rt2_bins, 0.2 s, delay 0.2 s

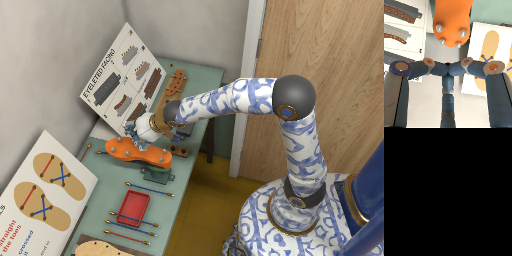R 542 -246 247, 58 -29 -76, 63 75 20, 3, tips 0 -9 132, 8 4 132, -8 5 132. Base. Camera 371 411 1178, -2 -58 -81, -100 7 -3

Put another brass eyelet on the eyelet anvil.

0 109 100 112 130 141 121 255 128 128 128 128 128 128 128 128 128 128 128 128
